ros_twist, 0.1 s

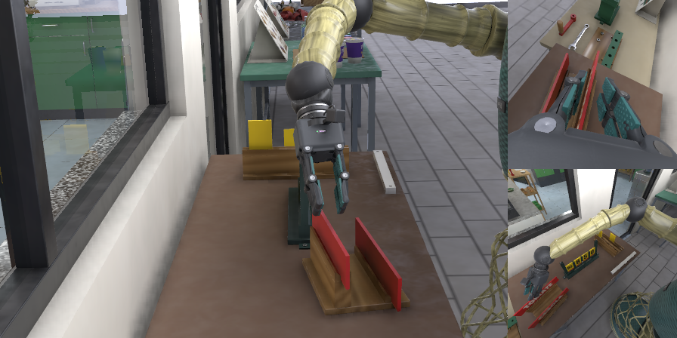R 641 545 167, -11 68 -72, 99 16 0, 30. Camera 709 1708 611, 5 -95 -31, -100 -4 -4

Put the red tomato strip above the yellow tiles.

twist: {linear: {x: 0.003, y: -0.002, z: -0.008}, angular: {x: 0.00, y: 0.00, z: 0.00}}
gripper: {position: 0.030}
